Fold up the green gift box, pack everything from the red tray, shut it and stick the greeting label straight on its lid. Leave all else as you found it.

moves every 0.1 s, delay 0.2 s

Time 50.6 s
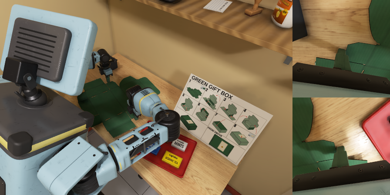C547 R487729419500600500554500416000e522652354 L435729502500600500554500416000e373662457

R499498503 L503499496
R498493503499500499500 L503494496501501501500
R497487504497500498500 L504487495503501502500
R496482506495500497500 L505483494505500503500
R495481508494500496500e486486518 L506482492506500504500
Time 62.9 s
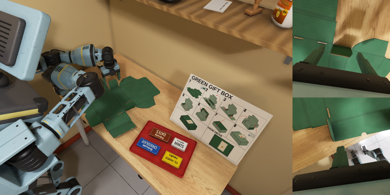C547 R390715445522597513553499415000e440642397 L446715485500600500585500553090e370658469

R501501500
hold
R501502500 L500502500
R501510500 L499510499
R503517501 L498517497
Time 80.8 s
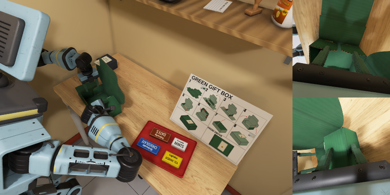C547 R449709425526565572548556432054e484670329 L416711466501600501581498558064e341663485

R499518504485499491494e496495531
R501519503485500491500e494498528
R501518501485500491490e493499526 L499512501499500501504
R503515499485500491494
R502514500486499492493 L499511501
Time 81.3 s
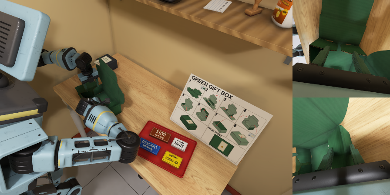C547 R449715425539575552556526421040e482668344 L416711466501600501581498558064e341663485

R504511498488500492493
R504508497491500493486
R505507495494500496500
R506505494497500499476
R507503493
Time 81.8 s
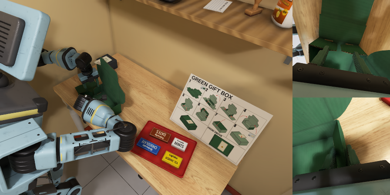C547 R450720425550578537558502419027e479668352 L416711466502600501581498558067e341663485

R505502495
R505502496 L499512500499500502500
R505502496
R505507496499501499496
R504513496e500502499
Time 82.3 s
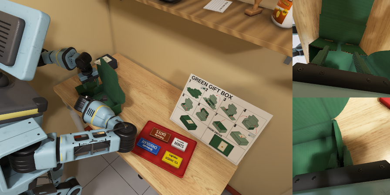C547 R451720423549579537559501419012e480668350 L416711466502600500581498558067e341663485

R504519497498501500500
R504524497
R504525497
R504527497
L499512501
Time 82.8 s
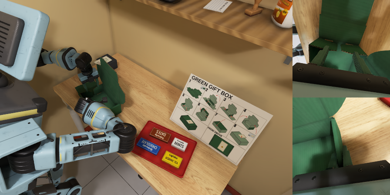C547 R451723423550578537559501419010e479669350 L416711466502600501581498558067e341663485

R505522498
R505512498
R505503498
R505501499
hold
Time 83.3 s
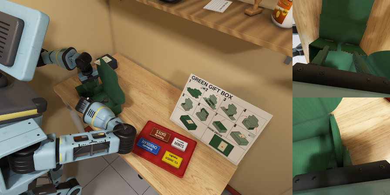C547 R450724422548581535559501419010e480670350 L416711466502600500581499558067e341664485

hold
L499507501500500502506
R505502499 L499502501500500502508
L499495501e501493501
L500488500
L501489500
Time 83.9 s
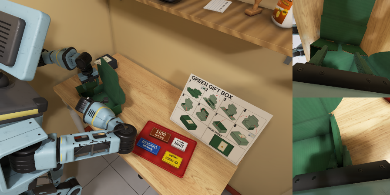C547 R451724422548580535558500419010e480670350 L416711466500600500581500558075e341662485

hold
hold
hold
hold
hold
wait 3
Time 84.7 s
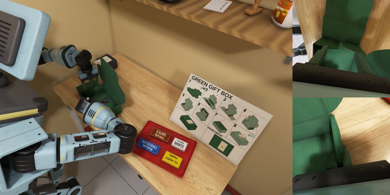C547 R451724422549580535558500419009e480669350 L416708466500600500581500558075e341661485

R502503500 L500501501 B500498501
R501503500501501498500 L499501501500501500500 B501496503
R500503500 L499501501 B501495504
R499503501501501498500 L499501502500501500500 B501493505
R498503501501501498500 L497501503500501500500 B501491506
R497503501501501498500e497501507 L497500503500502500500 B502490507
R496503501501502498500e496501508 L497500503 B502488508
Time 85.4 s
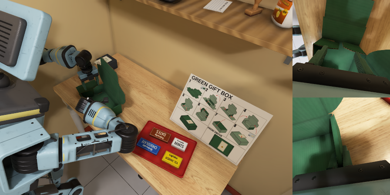C547 R451724422549580535558500419009e481670351 L416708466500600500581500558075e341661484

R495503501501502498500 L497500504500502500500 B502487509
R495503502501502498500 L496500503500502500500 B502486510
R494503502501502498500 L496501503500502500500 B503486510
R494503502501502498500 L495501505500502500500 B503485510
R493503502501502498500 L496501505499502500500 B503484511
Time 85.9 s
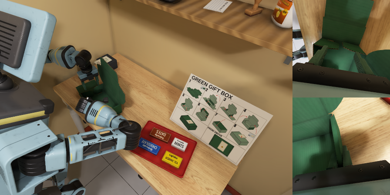C547 R451724422549580535558500419009e485671356 L416708466500600500581500558075e340661480

R493503502501503498500 L495500505499502500500 B503484512
R493503502 L496500504500502501500 B503484511
R493503503501502498500 L495501505500502501500 B503484511
R494503502501503498500 L495501504500502500500 B502485511
R494503502 L495500504500502500500 B502486510
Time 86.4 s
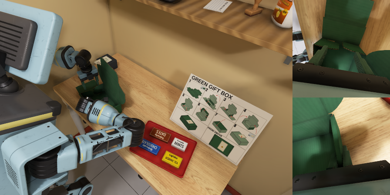C547 R451724422549580535559500419009e489673361 L416708466500600500581500558075e339660475

R494503502502502498500 L496500504500502500500 B502486509
R494503502502502498500 L497501504500502500500 B503487509
R495503502501502498500 L497501503 B502488509
R496503502501502498500 L497500503500501500500 B502490507
R496503502 L496500503500501500500 B501491506
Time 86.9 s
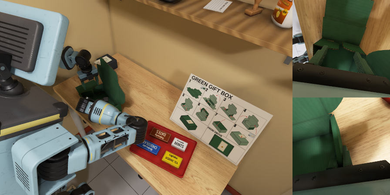C547 R451724422548580536559500419009e491675365 L416708466500600500581500558075e338660471

R497503502501502498500 L497500503500501500500 B501493505
L499501502500501500500 B501495504
R499503501e498499504 L499501501 B501496502
L499501501
hold
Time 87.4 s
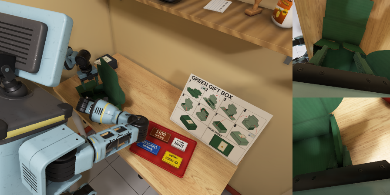C547 R451724422548580535559500419009e492675367 L416708466500600500581500558075e338660469

hold
hold
hold
R501501499501500499500 L496498502500508500493
R505502497501501498500 L492495504500515500487
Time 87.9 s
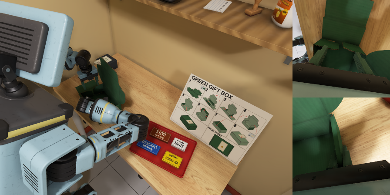C547 R451724422548580535559500419009e492675367 L416708466500600500581500558075e338660469

R521502493 L492494505500518500500
R538502490 L494495505500518500494
R548503488501500498500e530488467 L498497505500518500500
R549503488e529486465 L501499507500518501493
R548503488e526487464 L504501509500518501500
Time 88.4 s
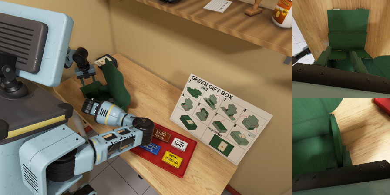C547 R463724418549580535558501419009e501672358 L412705469500600500595499530056e335659470

R548502488e523489462 L507502510500518500494
R548502487e520489461 L509502511500518500500
R545502488e517489464 L510502511500518500493
R529503493 L510503511500518500500
R512504497 L510503511500518500493
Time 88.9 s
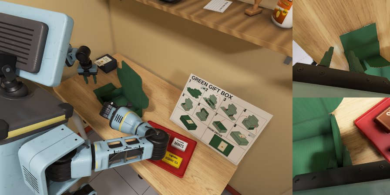C547 R487724412549580535558500419009e513665338 L416706474500600500600500496036e339658470

L510503512500518500500
L510503512500518500494
L510503511500519500500
L509503511500518500493
L510503511500518500500e511495499
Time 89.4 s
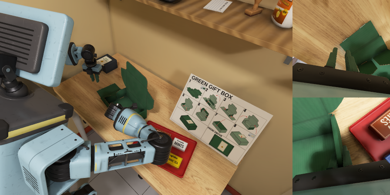C547 R489724411548580535558500418009e514665336 L421708480500600500593500463023e345657469

L510503511501518500494
L510504511501518500500
L510507511500518500497
L510511511500518500500
L509517510500518500495
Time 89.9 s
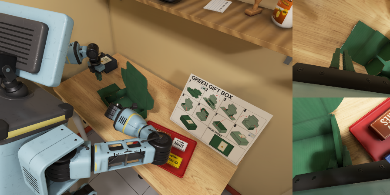C547 R489724411548580535558500418009e514665336 L426710486500600500575500434003e351656468

L508527508500514500500
L505533506500509500500
L503523503501505500500
L501508502
hold
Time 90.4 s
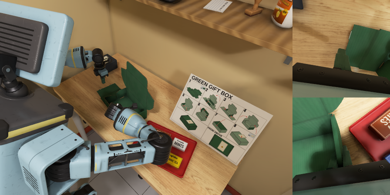C547 R489724411548580535558500418009e514665336 L430722490500600500558500419000e356662466

hold
L502511501
L504520502500501500500
L505518500
R503504500 L504509498
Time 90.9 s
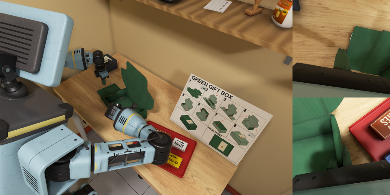C547 R489724411549580535558500418009e514665336 L430727490500600500558500418000e358664465

R502504501 L504503495
R501504502 L505501493
R501504503 L505499495
L503495497500500501500e502494501
L504489497503500503500e504491500
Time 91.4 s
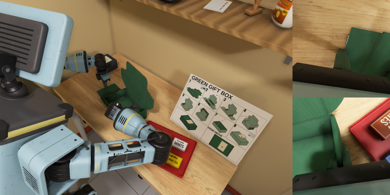C547 R489724412549580534558500419009e513665337 L432729489500600501558501418000e359665464

L504484496507500505500e507488500
L506481494509500506500
L507481491510500507500
L508483490510500508500
L509485488510500508500
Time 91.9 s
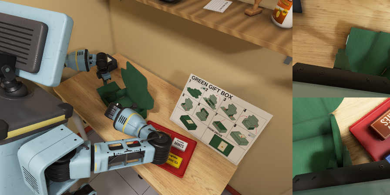C547 R489724412549580534558499418009e513665337 L433720487490598515557518420000e363659464

L510487487510500507500
L510491488508501506500
L504501496500501500500
L498511505491501493500
R502504501 L494518510486500490500
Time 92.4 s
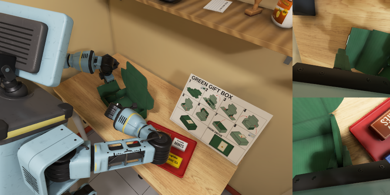C547 R489724412549580534558500418009e513665337 L436714484479593530554536424000e370655461

L494519509486500490500
R503504500 L494518509487500490500
R503504499 L493516510488500491500
L494514509490500493500
L497511506494500495500
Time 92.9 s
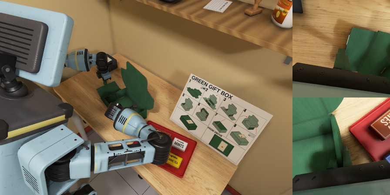C547 R489724411548580535558500419009e513665336 L432723489496600506558508419000e360662465

L500506502497500498500
L500502501
hold
hold
L501503499
L502504498
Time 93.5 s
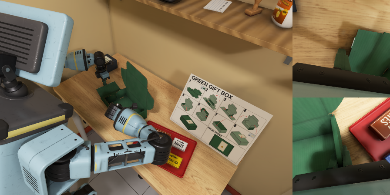C547 R489724411548580535558500418009e513665336 L431726490500600500558500418000e358663465

L504500495498500499500e501497501
L507493492496500497500
L509483492494500492500
L511476492492500487514
L512473489490499485510
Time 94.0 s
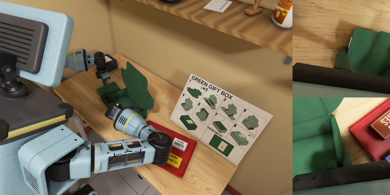C547 R489724411549580535558500418009e513665336 L433725488503600496558495418000e357663465

R503504500 L513473487488499485529
L515475485487499486500
L516478484487499486540
L518482483489497484500
L518488483491496484527
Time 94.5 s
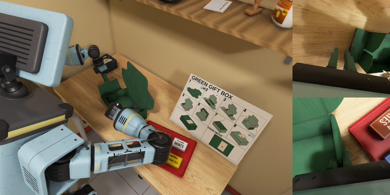C547 R489724411549580534557500418009e513665336 L439710481529593476554464424032e350664467

L519495480493495484500
L520499478494493484510e484517497
L520503476497491484500
L519506476499490485500
L520506474503489486500
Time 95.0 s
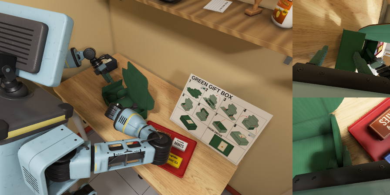C547 R490724411549580534557500418009e513665336 L449705471557575468546438436074e342672465

L521504474506488488495
L518506477508489490500
L513509484510490493485
L508509489512494499500
L505509492513498506496
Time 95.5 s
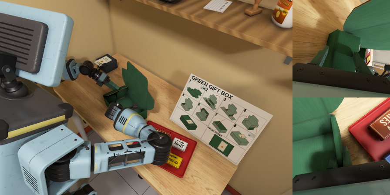C547 R489724411549580534558500418009e514665336 L458707457578561488543433439063e338681462

L503510496514500510500
L502513498514500512496
L502515500514500512500
L501516500514500512494e518493500
L500517502514500512500e517493500
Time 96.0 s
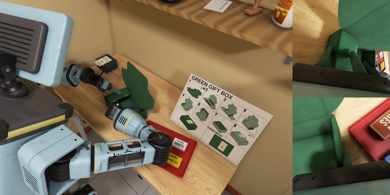C547 R490724411549580534558500418009e514665336 L460711454571570508552456427051e346680462

L500517501514500511492
L499515503513500511494
L499513503512501511494
L498510505510500509500
L496508506508500507482
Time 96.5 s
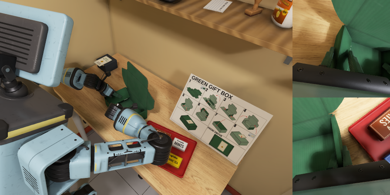C547 R490724411549580534557500418009e514665336 L460718455557578527557487419039e355677461

L496506507505500504500
L496505507502500502490
L495504508500499501490
L496503508500499501491
L496502508
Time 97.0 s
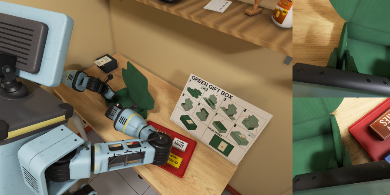C547 R490724411549580535558500418009e514665336 L459720457551578535557499418017e356677461

L497502507
L497507507501499501494
L498512506
L498518505e499503499
L498524505
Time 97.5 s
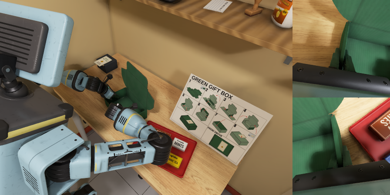C547 R489724412549580535558500419009e513665336 L458721458552578535557499418010e355678461

L498527505
L498529505
L498529505
L498525505
L499515505
